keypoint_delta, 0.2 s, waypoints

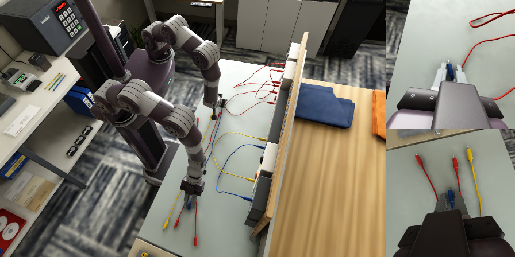R -134 1012 250, -24 75 -62, -93 -1 36, 23. L 52 1012 831, 28 77 58, 90 -1 -43, 23. Base. Camera 1031, -10 84 54, 99 12 0

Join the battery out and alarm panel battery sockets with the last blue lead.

R500503499505502501497502504 L500499500496501500504501496 B500500500
